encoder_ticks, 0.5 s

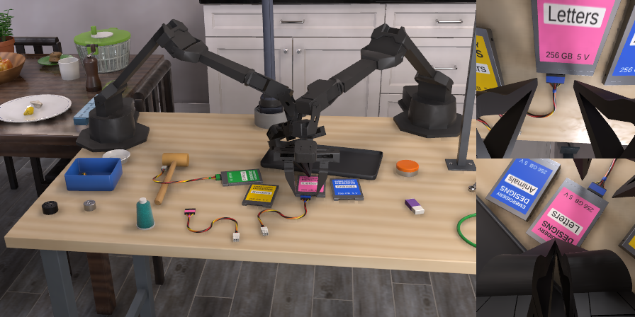R joints 65 45 64 -24 48 -131, 373 66 818, 44 23 -87, 48 -88 1, 0. L joints 47 50 51 -7 71 41, 478 50 822, 19 -3 -98, 15 99 0, 46. Camera 1751 -107 1534, -90 0 -44, 2 100 -4
2791,2564,2781,1779,2598,555,0,2588,2613,2626,1968,2858,2510,46

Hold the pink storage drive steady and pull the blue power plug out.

2791,2564,2781,1779,2598,555,0,2589,2623,2626,1969,2854,2512,31
